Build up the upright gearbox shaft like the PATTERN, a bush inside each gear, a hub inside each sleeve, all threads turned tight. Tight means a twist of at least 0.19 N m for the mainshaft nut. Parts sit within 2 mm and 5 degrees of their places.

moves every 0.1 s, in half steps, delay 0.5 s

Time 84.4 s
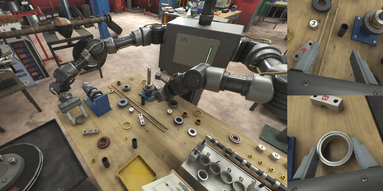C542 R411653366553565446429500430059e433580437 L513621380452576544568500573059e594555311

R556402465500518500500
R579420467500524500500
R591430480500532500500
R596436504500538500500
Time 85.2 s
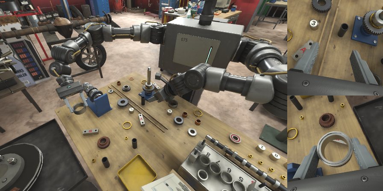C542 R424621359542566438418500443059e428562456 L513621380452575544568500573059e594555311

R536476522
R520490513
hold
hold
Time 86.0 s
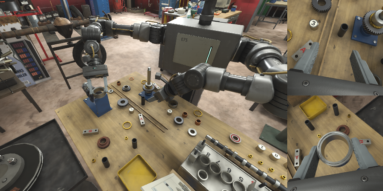C542 R447604368518565427403500475059e428560481 L513621380452575544568500573059e594555311

R500472500e500466500 L500472500e500468500
R501456501e500454500 L500456500e500456500
R501446501e500452500 L501448501e500450500
R501438501e501448499 L501440501e501444501
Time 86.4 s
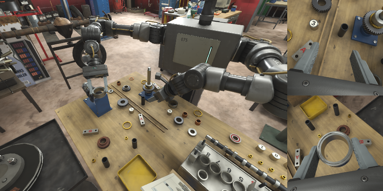C542 R448603368519565427403500475059e428560481 L513621380452575544568500573059e594555311

R501448501e501454499 L500450500e501452501
R500460500e500462500 L501462499e500462500
R500462500e499462499 L501462499e500462500
R500456500e499456499 L500456500e500456500
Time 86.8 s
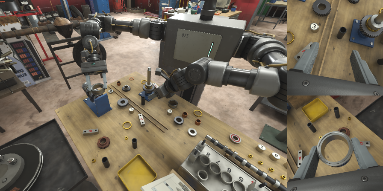C542 R447597368519565427403500475059e428554481 L513614380452575544568500573059e594550311

R501456501e500454500 L501456501e500456500
R501456501e500454500 L501456501e500456500
R501462501e500458500 L501462501e500462500
R500476500e499470499 L500476500e500472500
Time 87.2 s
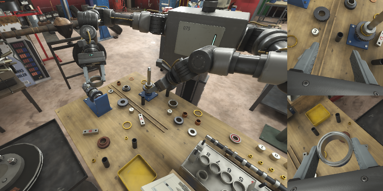C542 R448587368519565427403500475059e428545481 L513605380452576544568500573059e594540311

hold
hold
R500498500
hold
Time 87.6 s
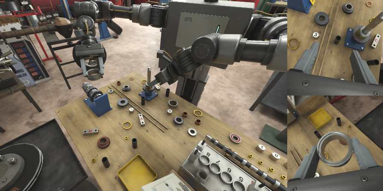C542 R447577368519565427403500475059e428535481 L513595380452575544568500573059e594530311

hold
hold
B494500500
B481500500
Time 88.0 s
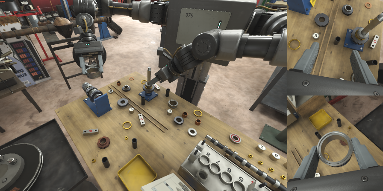C542 R447576368519566427403500475059e428532481 L513593380452575544568500573059e594527311

B467500500
L509494511500500500500 B455500500
B447500500
B442500500
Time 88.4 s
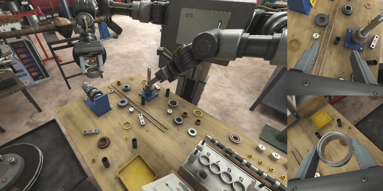C542 R448576368519565427403500475059e428531481 L513593380452575544568500573059e594527311

B443500500
B450500500
B460500500
B471500500
